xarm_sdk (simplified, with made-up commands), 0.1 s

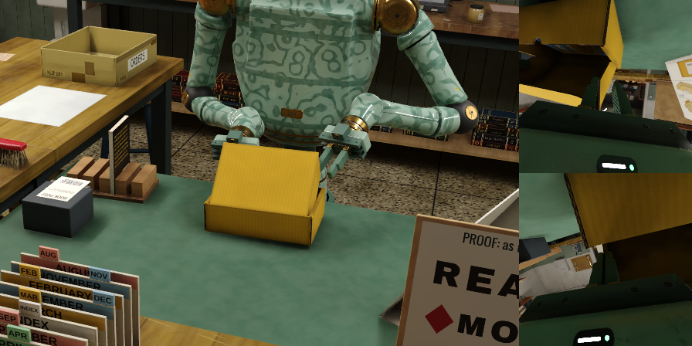R 458 -89 102, 97 2 -23, 0 100 6, 2. L 441 148 138, 83 -30 -48, 39 92 10, 26. Base. Camera 2016 377 839, -88 -22 -41, -26 96 5
right.set_servo_cartesian([457.8, -89.3, 101.8, 165.5, 76.3, 166.1])
right.set_gripper_position(16)
left.set_servo_cartesian([441.5, 147.6, 138.1, 167.9, 60.6, 146.4])
left.set_gripper_position(200)
base.move(0.0, 0.0, 0.0)

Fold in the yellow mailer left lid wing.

right.set_servo_cartesian([457.7, -91.0, 102.8, 163.1, 76.7, 163.7])
right.set_gripper_position(0)
left.set_servo_cartesian([442.7, 150.9, 140.7, 167.0, 60.6, 146.5])
left.set_gripper_position(196)
